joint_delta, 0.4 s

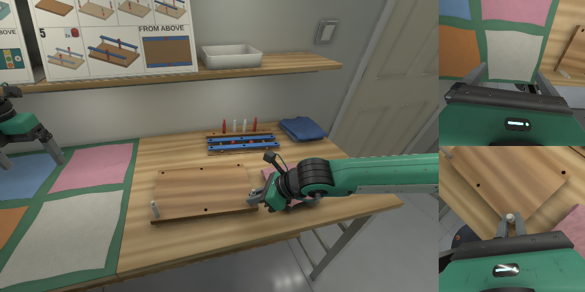R joints 100 62 -116 133 -116 37 -154, 481 -151 53, 36 52 -77, 83 -56 1, 14. L joints 107 68 -90 105 101 -103 39, 528 403 221, 0 0 -100, 1 -100 0, 110. Torso joints 548. Base. Head -7 38. Camera 139 -9 532, 78 -9 -61, -12 -99 0

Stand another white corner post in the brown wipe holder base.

R501507495498506503487486 L500499500500500499501500 B500500500
